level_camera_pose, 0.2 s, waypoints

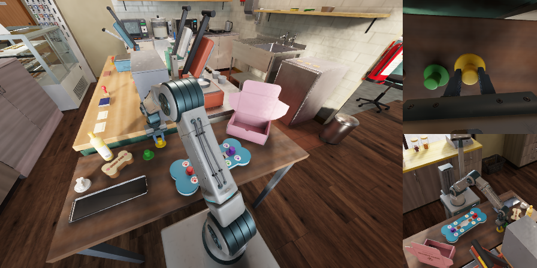R -246 576 546, 0 100 0, 87 0 49, 29. Base. Camera 638, 0 69 72, 100 0 0
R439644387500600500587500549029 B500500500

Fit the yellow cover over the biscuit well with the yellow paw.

R444633384500600500587500549000
